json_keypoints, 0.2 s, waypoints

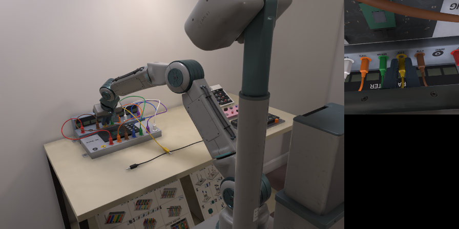R 738 165 70, 58 1 -81, 0 100 0, 11. Base. Camera -393 517 570, 78 -49 -39, -55 -84 -5
{"arm": {"points": [668.3, 164.1, 167.9, 738.3, 149.4, 70.3, 738.1, 180.2, 70.4]}, "base": [0.0, 0.0, 0.000]}

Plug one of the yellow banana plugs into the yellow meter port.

{"arm": {"points": [673.4, 164.0, 148.6, 741.9, 154.6, 50.1, 741.8, 174.6, 50.1]}}
